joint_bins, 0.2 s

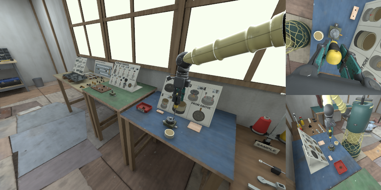R joints 148 25 31 99 -38 -68 163, 735 -188 224, -1 0 -100, 78 -62 -1, 31. Torso joints 493. Base. Camera 142 4 551, 89 4 -46, 5 -100 0

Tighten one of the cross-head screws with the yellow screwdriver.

118 141 146 127 111 117 60 50 128 128 128 128
